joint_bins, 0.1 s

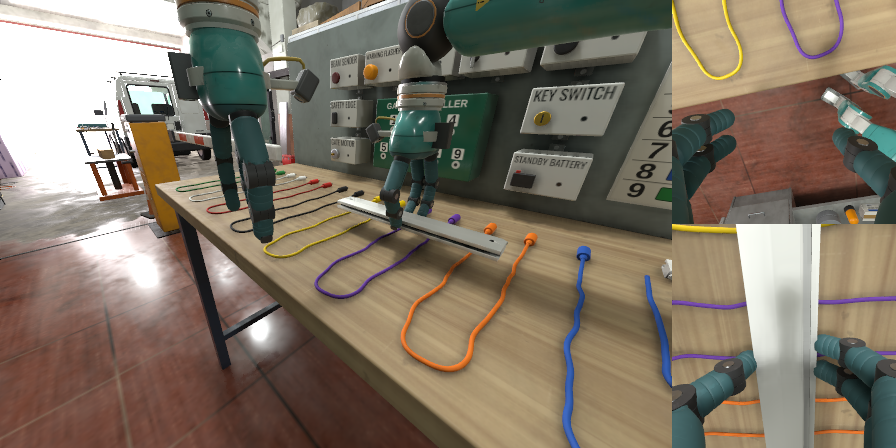R joints 90 41 -70 76 -93 89 -82, 548 -110 917, 0 0 -100, 72 -70 0, 42, tips 0 -28 145, 12 31 146, -12 31 146. L joints 93 50 -69 105 -88 91 -74, 438 89 967, 0 0 -100, -87 -50 0, 78, tips 0 48 145, 12 -47 147, -12 -47 147. Torso joints 470. Base. Head 0 24. Camera 200 0 1055, 91 0 -41, 0 -100 0

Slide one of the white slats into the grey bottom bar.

127 133 130 139 129 129 166 56 128 128 128 128 128 128 128 128 128 128 128 128 128 128 128 128 159 128 128 128 128 128 128 128 128 128 128 128 128 128 128 128
